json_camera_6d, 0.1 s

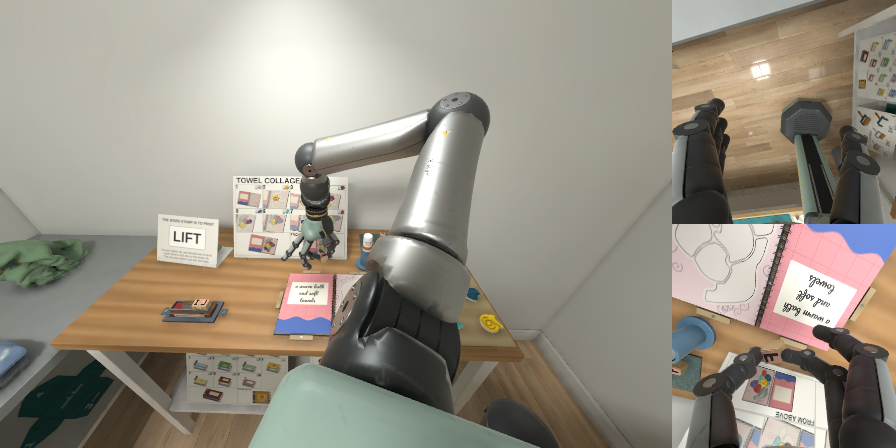R -52 99 689, 0 83 55, -91 23 -34, 20, tips 0 -33 145, 23 41 147, 0 4 139, -23 102 130. L -563 358 6, 0 84 54, 33 -52 79, 126, tips 0 76 145, 23 -74 147, 0 -74 147, -23 -74 147. Base. Head -71 33. Camera 567, 0 -84 -55
{"right": {"position": [-0.052, 0.099, 0.689], "rotation": [0.408, 0.503, -0.762, -0.913, 0.226, -0.340], "gripper": 0.020, "thumb": [0.000, -0.033, 0.145], "index": [0.023, 0.041, 0.147], "middle": [0.000, 0.004, 0.139], "ring": [-0.023, 0.102, 0.130]}, "left": {"position": [-0.563, 0.358, 0.006], "rotation": [-0.945, -0.178, 0.273, 0.326, -0.515, 0.793], "gripper": 0.126, "thumb": [0.000, 0.076, 0.145], "index": [0.023, -0.074, 0.147], "middle": [0.000, -0.074, 0.147], "ring": [-0.023, -0.074, 0.147]}, "base": [0.000, 0.000, 0.000], "head": [-1.240, 0.575]}

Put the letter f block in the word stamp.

{"right": {"position": [-0.055, 0.099, 0.685], "rotation": [0.409, 0.505, -0.760, -0.913, 0.231, -0.337], "gripper": 0.005, "thumb": [0.000, -0.026, 0.144], "index": [0.023, 0.041, 0.147], "middle": [0.000, -0.001, 0.137], "ring": [-0.023, 0.104, 0.128]}, "left": {"position": [-0.567, 0.363, 0.003], "rotation": [-0.946, -0.176, 0.273, 0.325, -0.518, 0.791], "gripper": 0.126, "thumb": [0.000, 0.076, 0.145], "index": [0.023, -0.074, 0.147], "middle": [0.000, -0.074, 0.147], "ring": [-0.023, -0.074, 0.147]}, "base": [0.016, 0.032, 0.003], "head": [-1.240, 0.575]}
